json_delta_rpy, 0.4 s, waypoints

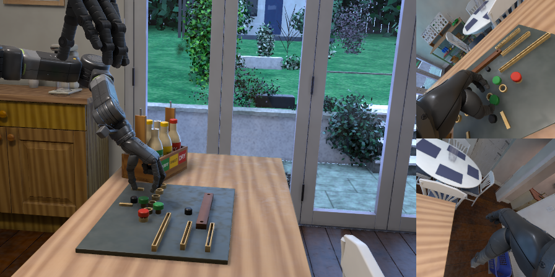R 595 -288 460, 0 0 -100, 94 -34 0, 96, tips 15 -12 123, 21 106 124, 4 106 125, -13 107 122, -28 104 102. L 492 231 75, 0 0 -100, -100 -9 0, 38, tips 15 -20 125, 24 -73 126, 6 -73 125, -10 -41 66, -22 -39 59. Base. Camera 898 -899 494, -19 96 -23, 98 21 4

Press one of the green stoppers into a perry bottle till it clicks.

{"right": {"position": {"x": -0.5, "y": 0.4, "z": 0.2}, "rotation": {"roll": -0.1, "pitch": 0.0, "yaw": 0.0}, "thumb": {"thumb_x": -0.1, "thumb_y": 0.0, "thumb_z": 0.0}}, "left": {"position": {"x": -0.2, "y": 0.1, "z": -8.6}, "rotation": {"roll": -0.1, "pitch": -0.1, "yaw": 0.0}, "thumb": {"thumb_x": -0.4, "thumb_y": 0.3, "thumb_z": -0.5}, "index": {"index_x": -0.1, "index_y": 0.5, "index_z": -0.5}, "middle": {"middle_x": -0.6, "middle_y": 0.3, "middle_z": 0.0}, "ring": {"ring_x": 0.0, "ring_y": 0.1, "ring_z": -0.8}, "little": {"little_x": 0.2, "little_y": 0.0, "little_z": 0.1}}, "base": {"forward": 0.1, "left": 0.0, "turn_left": 0.0}}
